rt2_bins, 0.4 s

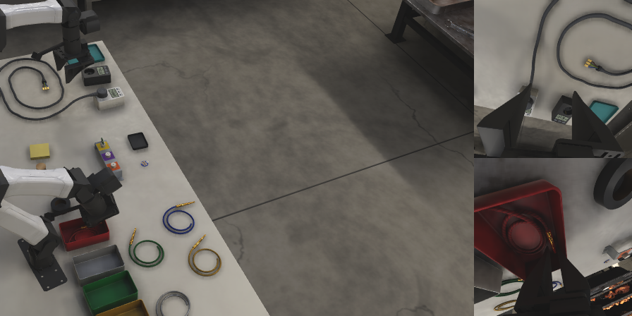R 232 -265 824, 36 17 -92, 15 96 24, 15. L 397 295 928, 1 -1 -100, 2 100 -1, 75. Camera -201 -1339 2286, 47 53 -71, 81 -57 12

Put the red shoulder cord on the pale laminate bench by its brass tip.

0 130 128 124 128 127 128 205 128 128 128 128 128 128 0
